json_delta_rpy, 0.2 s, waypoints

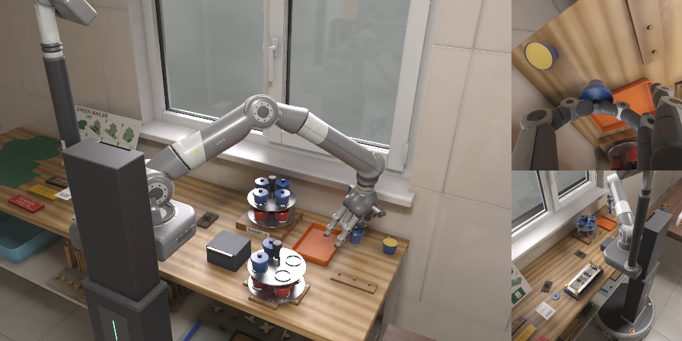R 531 -490 109, 8 11 -99, -86 50 -1, 7, tips 0 -17 157, 30 100 174, 0 13 159, -30 99 175. Base. Camera -849 -876 1098, 76 44 -48, 49 -87 0

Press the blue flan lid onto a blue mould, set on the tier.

{"arm": {"position": {"x": -32.7, "y": 15.7, "z": 17.3}, "rotation": {"roll": 0.5, "pitch": 0.4, "yaw": 9.2}, "grip": 0.00, "thumb": {"thumb_x": 0.0, "thumb_y": 13.9, "thumb_z": -8.0}, "index": {"index_x": 0.0, "index_y": -0.5, "index_z": 0.2}, "middle": {"middle_x": 0.0, "middle_y": -22.1, "middle_z": -15.0}, "ring": {"ring_x": 0.0, "ring_y": -0.2, "ring_z": 0.1}}, "base": {"forward": -0.1, "left": 0.0, "turn_left": 0.0}}
